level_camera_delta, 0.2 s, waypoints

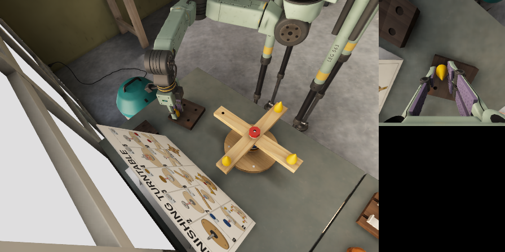R -142 621 465, 0 100 1, 27 0 96, 24. Base. Camera 661, -12 84 53, 99 14 0

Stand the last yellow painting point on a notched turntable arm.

R501482500500500500492 B500500500
